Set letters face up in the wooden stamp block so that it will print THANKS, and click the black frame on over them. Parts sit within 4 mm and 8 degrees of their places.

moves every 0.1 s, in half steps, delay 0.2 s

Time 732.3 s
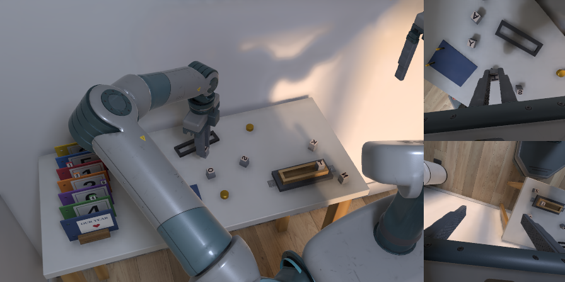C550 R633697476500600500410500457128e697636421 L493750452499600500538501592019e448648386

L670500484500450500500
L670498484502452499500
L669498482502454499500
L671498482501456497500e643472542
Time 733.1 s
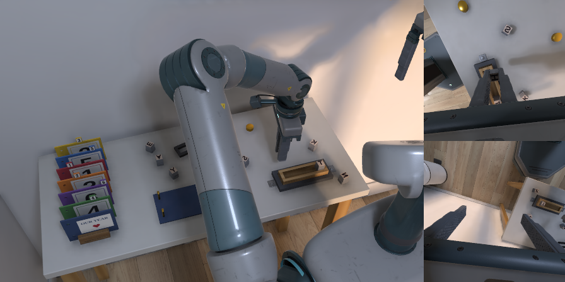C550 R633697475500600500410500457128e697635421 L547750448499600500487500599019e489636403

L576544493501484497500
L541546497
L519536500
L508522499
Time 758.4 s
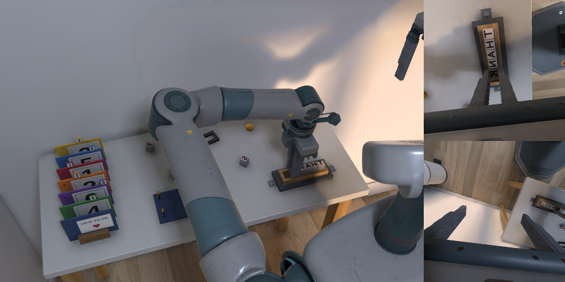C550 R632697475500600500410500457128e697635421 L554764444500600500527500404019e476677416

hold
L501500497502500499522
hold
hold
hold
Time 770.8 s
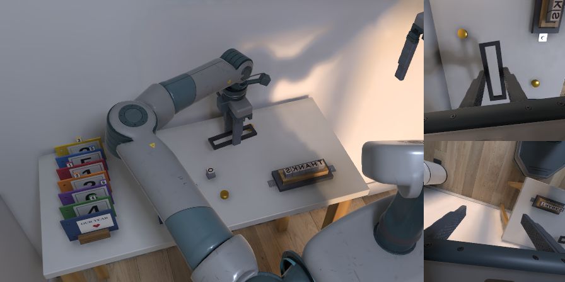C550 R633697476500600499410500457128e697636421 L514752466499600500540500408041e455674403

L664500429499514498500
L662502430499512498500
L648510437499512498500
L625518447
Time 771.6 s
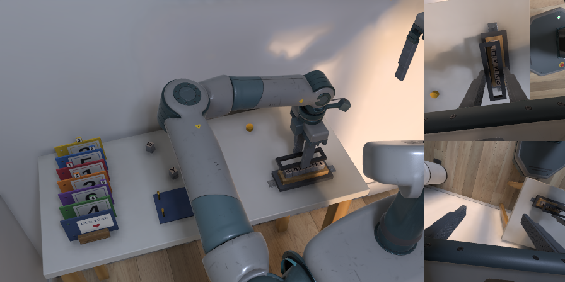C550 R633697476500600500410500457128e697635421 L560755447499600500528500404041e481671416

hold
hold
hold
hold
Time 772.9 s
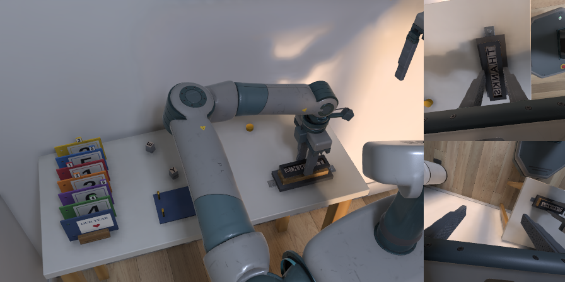C550 R632697476500600500410500457128e697635421 L562762446500600500528500404041e484676418

L499512496
hold
hold
hold
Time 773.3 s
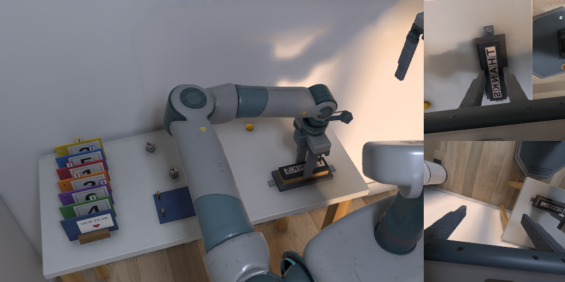C550 R632697476500600500410500457128e697635421 L562764446500600500528500404041e484677419

hold
L499504498
L499510498
L499518498
L499524498
L499530498
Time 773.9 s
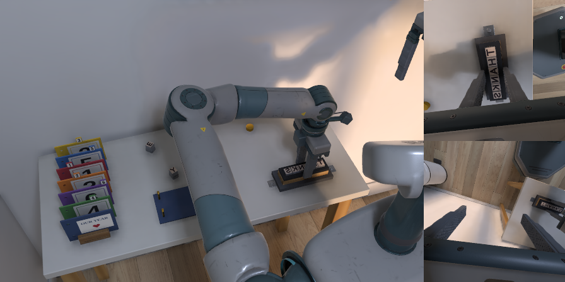C550 R632697475500600500410500457128e697635421 L562765446500600500528500404041e484678419

L499536498
L499538498
L499540498
hold
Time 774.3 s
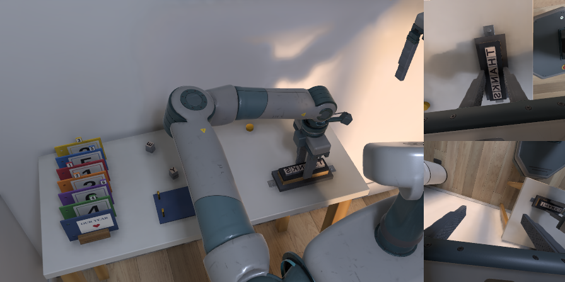C550 R632697475500600500410500457128e697635421 L562765446500600500528501404041e484678419

hold
L499534498
L499526498
L499516498
L499508498
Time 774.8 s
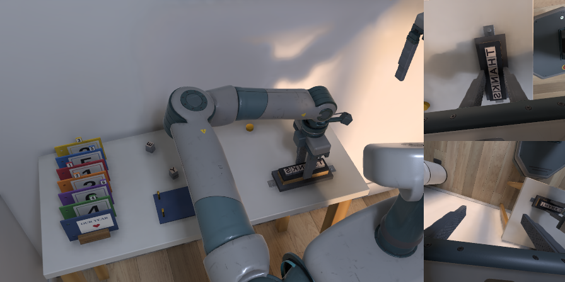C550 R632697475500600500410500457128e697636421 L562765446500600500528501404041e484678419

L499502498
L499496498
L499492498
L499488498
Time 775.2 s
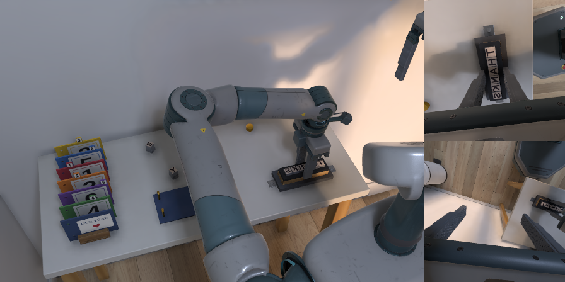C550 R633697476500600500410500457128e697636421 L562765446500600500528500404041e484678419

hold
L499490498502502499500
hold
hold
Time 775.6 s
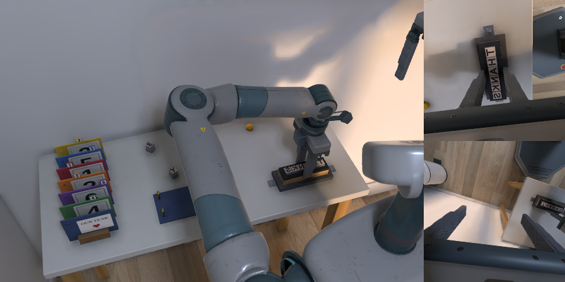C550 R633697476500600500410500457128e697635420 L562764446499600500528500404041e484678419

hold
L499502498
L499508498
hold
L499506498
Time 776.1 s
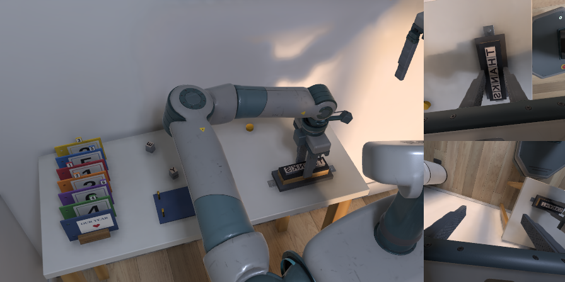C550 R633697475500600500410500457128e697635421 L562764446500600500527500404041e483677419

hold
hold
L499500498500500500539
hold
hold
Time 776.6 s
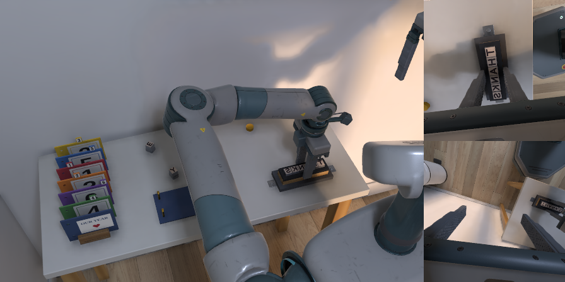C550 R632697475500600500410500457128e697635421 L562765446500600500527500404041e483678419

hold
L499486498
L499466498
L499432498e499458492
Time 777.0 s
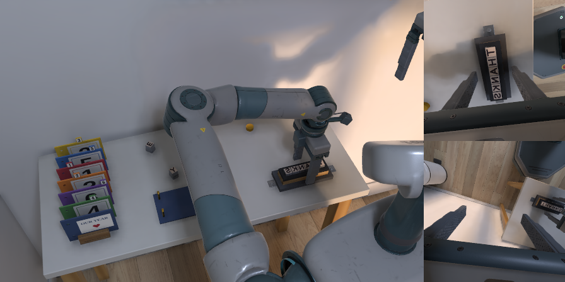C550 R632697476500600500410500457128e697635421 L562765446500600500527500404080e483678419

L499396498e499434485
L499368496
L499354496
L499364496
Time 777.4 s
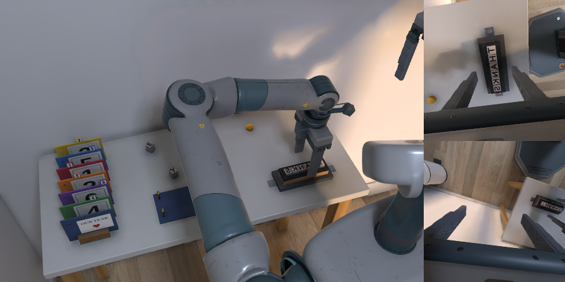C550 R632697476500600500410500457128e697635421 L562754446500600500527500404080e483673418

L501388496
L501422497
hold
L499480498
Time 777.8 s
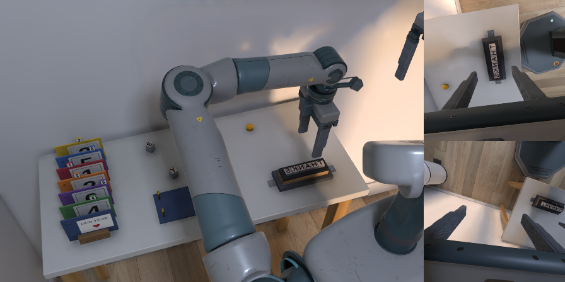C550 R633697475500600500410500457128e697635421 L562734446500600500527500404080e483660414

hold
hold
hold
hold
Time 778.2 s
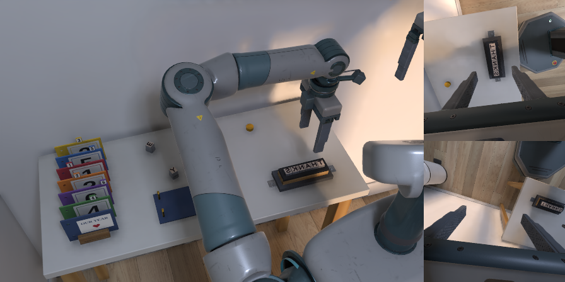C550 R632697476500600500410500457128e697635421 L562730446500600500527500404080e483658413

hold
hold
hold
hold
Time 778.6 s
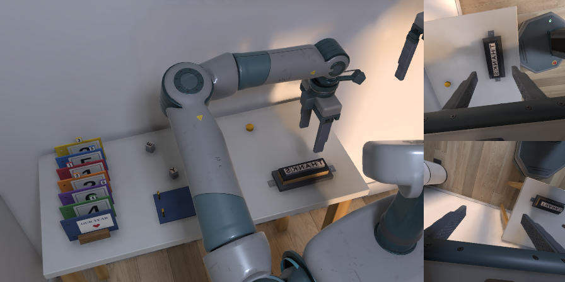C550 R632697476500600500410500457128e697635421 L562730446500600500527500404080e483658413

hold
hold
hold
hold
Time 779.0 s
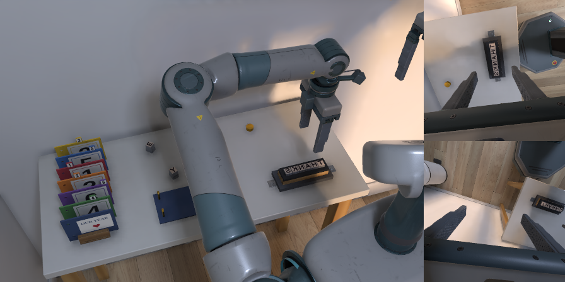C550 R632697476500600500410500457128e697635421 L562730446500600500527500404080e483658413

done
